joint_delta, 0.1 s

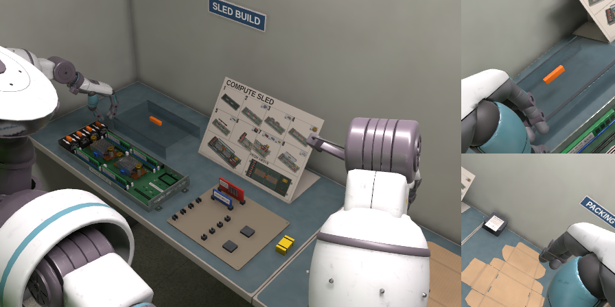R joints 4 81 61 119 90 -103 21, 428 -545 532, 0 0 -100, 100 0 0, 119, tips 21 -14 152, 30 130 154, 6 130 155. L joints 96 83 -97 88 97 -34 -10, 672 621 105, 4 -3 -100, -98 19 -4, 14, tips 22 -41 153, 34 -75 154, 9 -76 155. Torso joints 528. Base. Camera -206 -756 1133, 60 52 -60, 67 -75 2

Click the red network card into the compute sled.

R499500499500499501500500t500500500i500500500 L509487492553393501635501t499501501i500499501m500499500 B500500500
